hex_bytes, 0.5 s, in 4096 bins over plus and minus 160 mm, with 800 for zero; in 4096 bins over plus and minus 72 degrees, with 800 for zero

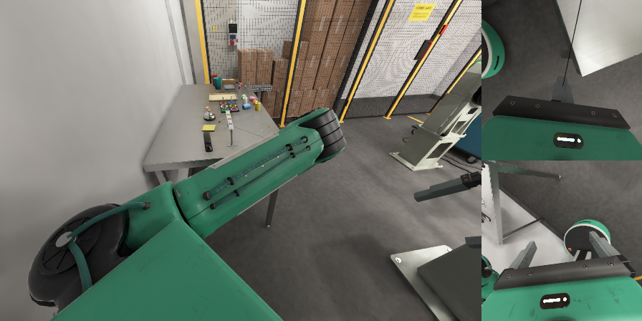R 414 294 173, -34 89 29, 69 45 -57, 110. L 276 486 634, -23 97 10, 40 -1 92, 0. Camera 1296, 0 64 77, 100 0 0

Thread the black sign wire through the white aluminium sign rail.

8028057FF8008008000004C480C91078085E7DAFFF
